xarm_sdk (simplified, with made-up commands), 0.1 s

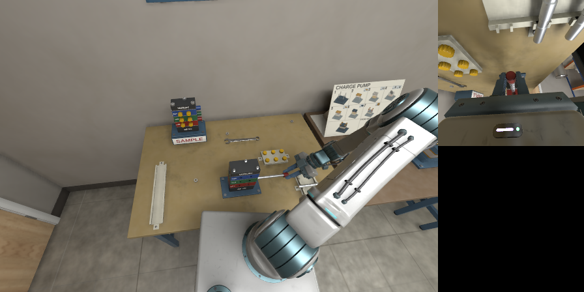R 385 -163 68, -10 63 -77, -99 -16 0, 21. Base. Camera -2 152 808, 59 2 -80, 3 -100 0
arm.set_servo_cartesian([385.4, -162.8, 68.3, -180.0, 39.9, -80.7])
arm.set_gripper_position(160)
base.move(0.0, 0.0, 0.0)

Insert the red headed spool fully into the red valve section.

arm.set_servo_cartesian([384.0, -148.9, 79.1, -180.2, 40.2, -80.9])
arm.set_gripper_position(0)
